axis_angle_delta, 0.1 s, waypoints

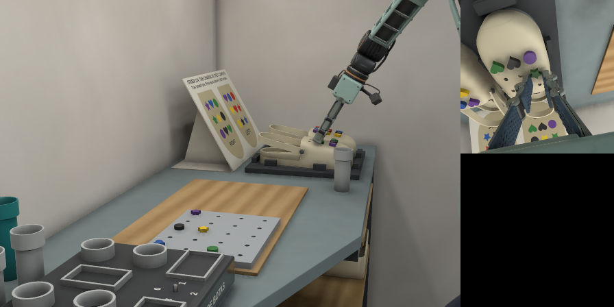R 448 -331 111, 47 -1 -88, 0 100 -1, 20. Base. Camera 258 1241 401, 27 -94 -21, -96 -28 0

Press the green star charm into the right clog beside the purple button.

position: 0.0 0.0 0.1; rotation: 0.24 0.97 -0.03 0.8; gripper: 0.9
base: -0.1 0.0 0.0
